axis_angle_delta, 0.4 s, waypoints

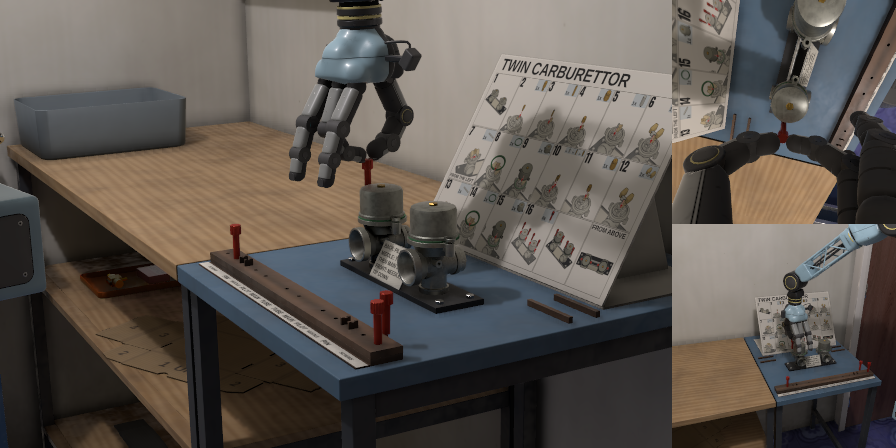R 775 204 952, 3 -1 -100, -100 -3 -3, 7, tips 0 -17 158, 30 95 177, 0 13 160, -30 95 176. Base. Camera -172 -953 1232, 59 77 -24, 79 -62 -3

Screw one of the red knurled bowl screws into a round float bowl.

position: 0.0 0.1 -0.9; gripper: 0.0; thumb: 0.0 0.7 -0.5; index: 0.0 0.0 0.0; middle: 0.0 -0.9 -0.5; ring: 0.0 0.1 0.0
base: 0.0 0.0 0.0
